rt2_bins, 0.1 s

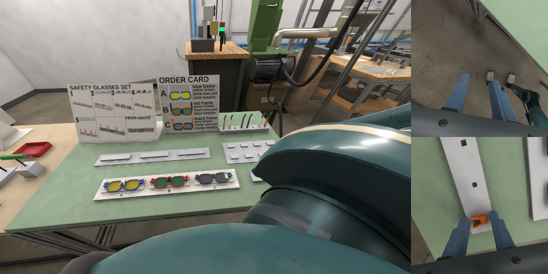R 113 -550 24, 2 1 -100, 82 -58 1, 32. L 461 324 131, 0 0 -100, -9 -100 0, 32. Base. Head -40 42. Camera 94 -53 525, 57 -47 -67, -64 -77 0

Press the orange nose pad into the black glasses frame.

0 128 128 128 128 128 128 223 128 128 128 128 128 128 180 128 128 128 128 128
